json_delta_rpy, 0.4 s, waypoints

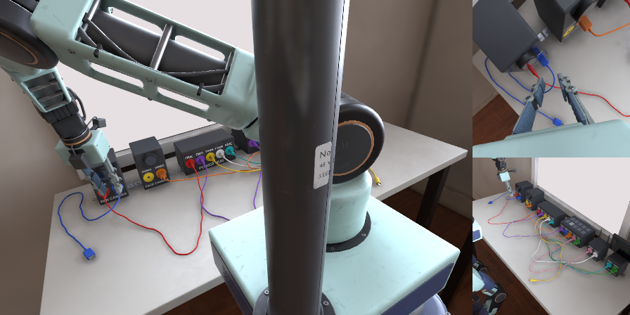R 530 309 878, 24 -11 -97, -43 -90 -1, 34. Base. Camera -217 245 1303, 79 -36 -50, -46 -88 -10

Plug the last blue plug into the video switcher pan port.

{"arm": {"position": {"x": -30.7, "y": 20.0, "z": -1.1}, "rotation": {"roll": 0.1, "pitch": 0.0, "yaw": -32.2}}, "base": {"forward": -0.1, "left": 0.0, "turn_left": 0.0}}
